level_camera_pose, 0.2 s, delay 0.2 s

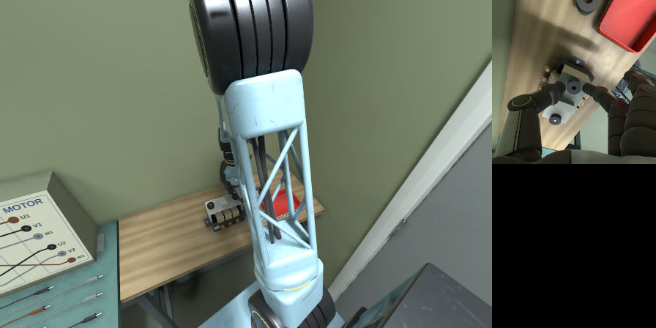R -44 672 577, 1 100 0, 75 -1 -67, 30, tips 0 -28 175, 30 97 174, 0 26 177, -30 97 175. Camera 1647, 0 66 75, 100 0 0
R489668394501600500575499433030t500500500i500500500m500500500r500500500

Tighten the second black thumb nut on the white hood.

R489667394501600501600499503036t500497501i500523486m500503500r500524485
